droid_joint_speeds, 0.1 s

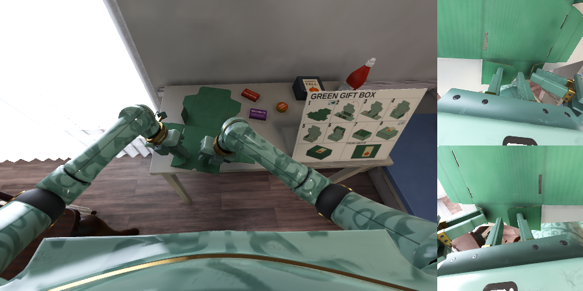R joints 34 12 -52 101 68 -96 93, 407 38 34, 7 46 -89, -11 -88 -46, 30. L joints 35 32 -42 100 95 -102 62, 428 123 37, -9 -44 -89, -18 -87 45, 30. Torso joints 294. Base. Camera 151 -1 582, 50 -1 -87, -2 -100 0

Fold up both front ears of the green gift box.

[0.29, -0.07, -0.28, 0.16, 0.23, -0.98, 0.87, 0.75, 0.42, 0.02, -0.40, 0.16, -0.13, -0.55, 0.74, 0.73, 0.001, 0.000, 0.000, 0.00]
